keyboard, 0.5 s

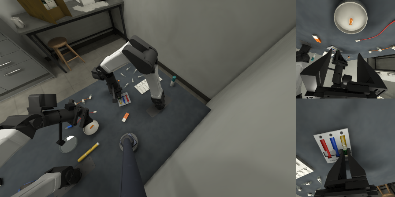R -204 608 344, 1 100 -3, -92 0 -40, 10. L -342 528 172, 32 80 50, -88 5 48, 75. Camera 628, 0 87 49, 100 0 0

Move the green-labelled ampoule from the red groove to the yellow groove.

R> a1 f1 z5
